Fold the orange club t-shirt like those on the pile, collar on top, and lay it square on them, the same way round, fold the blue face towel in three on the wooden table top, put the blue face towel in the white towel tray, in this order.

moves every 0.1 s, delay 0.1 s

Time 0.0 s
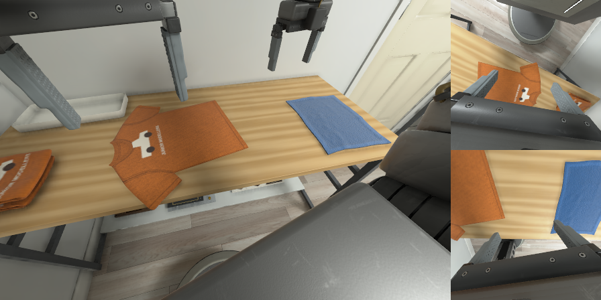C548 R544545369500600500589500545110e585479321 L473528294500600500411500455110e429462240 E473549

hold
E509499
E531496
E563493
E597489
E625486
E642484
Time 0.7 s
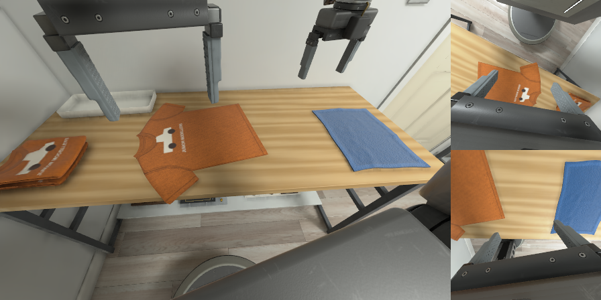C547 R570545357500600500597500526110e601479302 L486529298500600500403500474110e432463253 E485548

E646483
E636484
E612487
E579491
hold
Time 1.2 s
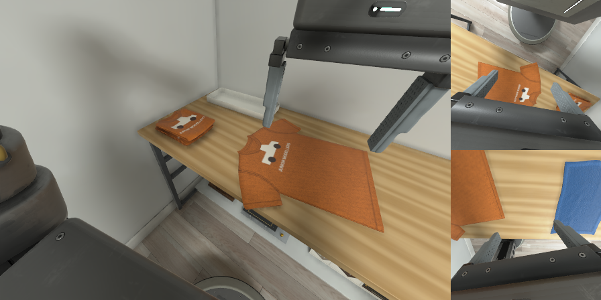C542 R635547280500600500590500456110e622481218 L532530291500600500410500544110e463464292 E526543

hold
hold
hold
hold
hold
hold
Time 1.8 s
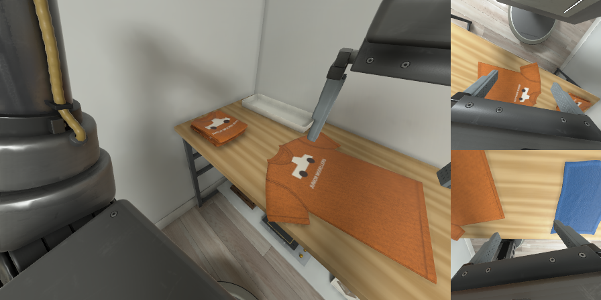C541 R640547258500600500582500443110e618481199 L541530285500600500418500557110e472464297 E535542

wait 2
Re502498499 Le501498504
Re504497498 Le502496506
R500501500e506496498 L500501500e502494508
Re507496497 Le502493509
Re507494497 Le503492510
Re508493497 Le504491511
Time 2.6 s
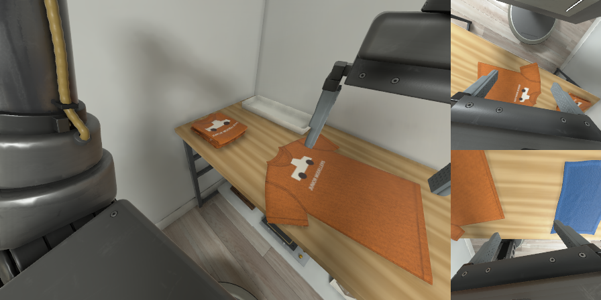C541 R641551258500600500582500443110e620483199 L541534285500600500418500557110e473465300 E535542

Re509493497 Le505490512
Re509492497 Le505488513
Re510491498 Le506488513
Re510490498 Le507487513
Re510489498 Le508486513
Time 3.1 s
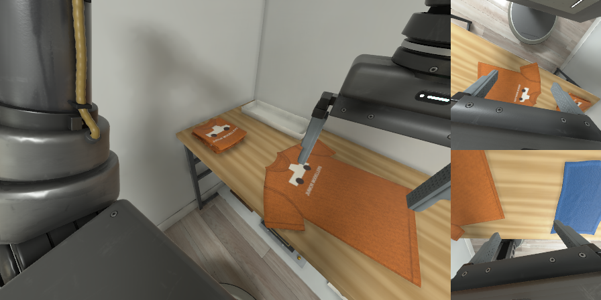C541 R640559258500600500582500443110e624487198 L541542285500600500418500557110e476468305 E535542

Re510489498 Le508485513
Re511489499 Le509486512
Re510489500 Le509486511
Re509489500 Le509486510
Re509489500 Le510487510
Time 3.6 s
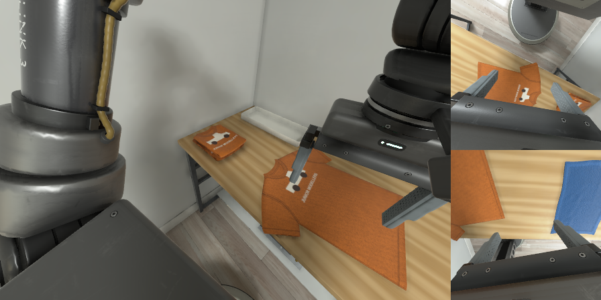C541 R640570258500600500582500443110e629492197 L541553285500600500418500557110e480472311 E535542

Re509489501 Le510487509
Re509489501 Le510487509
Re508489502 Le510487508
Re508489502 Le511487508
Re508489502 Le511487507
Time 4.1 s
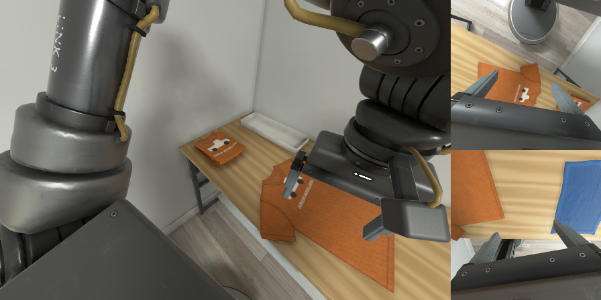C541 R640581258500600500582500443110e634498198 L541564285500600500418500557110e485476316 E535542

Re508489503 Le511487506
Re507488503 Le511487506
Re507488503 Le512488506
R500499500e507488504 Le512488506
Re507489504 Le512488505
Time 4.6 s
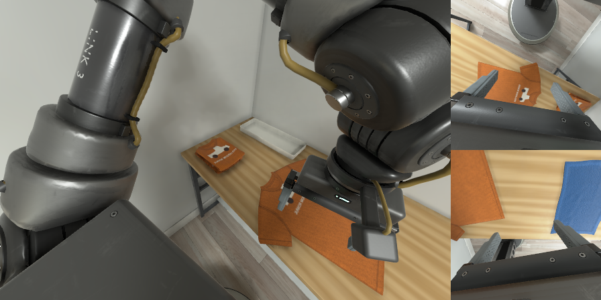C541 R640592258500600500582500443110e637503199 L541575285500600500418500557110e491481319 E535542

Re506489504 Le512489504
Re505491503 Le510491504
Re504493503 L500499500e508493503
Re503495502 Le506494502
Re502495502 Le504495501
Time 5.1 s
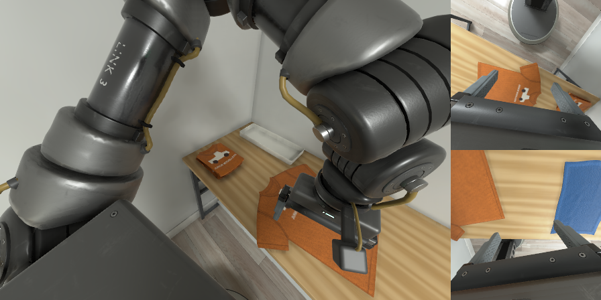C541 R641602258500600500582500443110e640508201 L541585285500600500418500557110e496486321 E535542

L499499500
R500498500e501497501 Le502497501
hold
hold
hold
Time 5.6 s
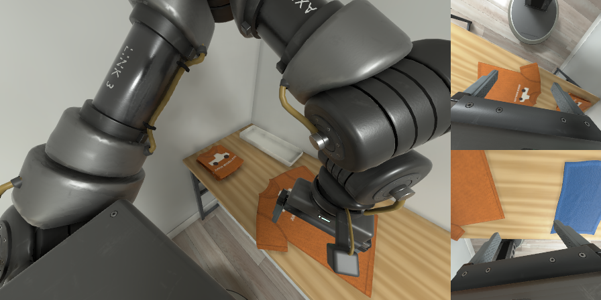C541 R641604258500600500582500443110e641510202 L541588285500600500418500557110e498488322 E535542

hold
hold
R499500500 B506500492
B517500475
R501501500 L502500501 B529499457
R504502501 B537498446
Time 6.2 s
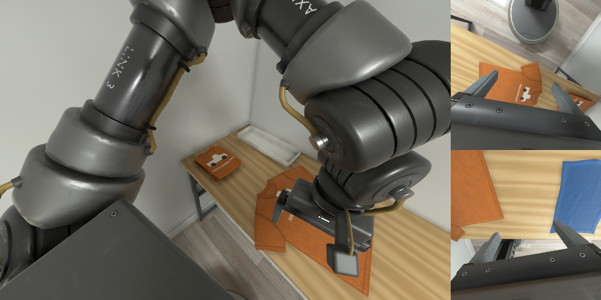C541 R641604259501600500582500443110e642510202 L541588285501600500418500557110e499488322 E535542

B538498445
B531499456
B518499474
hold
R494496499
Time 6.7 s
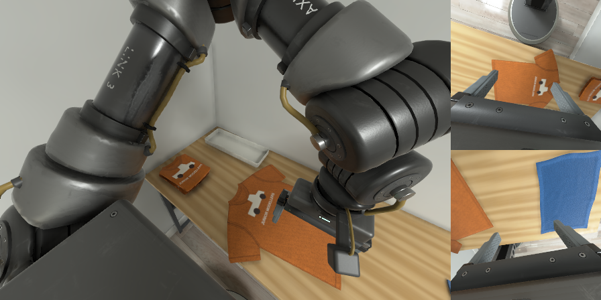C541 R640605258499600500582500443110e639510200 L540588285499600500418500557110e496487321 E535542

hold
L500500501
R503502501
hold
hold
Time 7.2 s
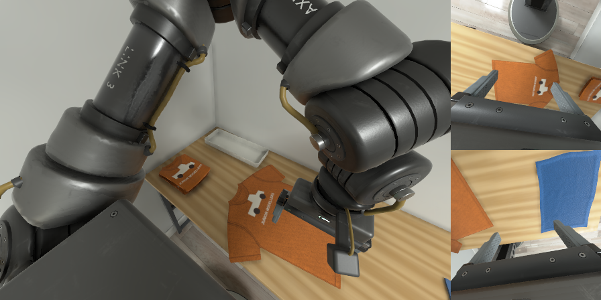C541 R640605258500600500582500443110e641510201 L541588285500600500418500557110e498487321 E535542

hold
hold
hold
hold
E491502
